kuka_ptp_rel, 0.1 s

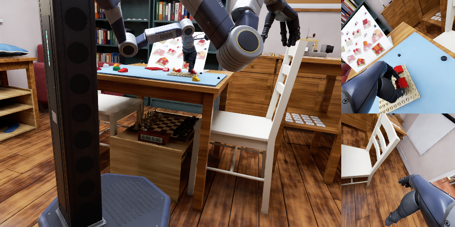R joints 60 47 -44 114 32 -106 21, 464 -344 929, 0 0 -100, 97 -26 0, 96, tips 15 -12 123, 21 106 124, 4 106 125, -13 107 122, -28 104 102. L joints 20 42 -53 81 0 -90 63, 586 169 773, 0 0 -100, -84 -55 0, 14, tips 15 -27 124, 15 -66 125, 7 -45 62, -11 -42 56, -22 -42 51. Torso joints 496. Base. Camera -354 -759 912, 63 72 -30, 76 -64 5

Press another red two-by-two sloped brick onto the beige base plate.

L: PTP_REL {A1 -0.01, A2 -0.06, A3 -0.01, A4 -0.06, A5 -0.05, A6 0.09, A7 0.02}
L: GRIP(0.0)
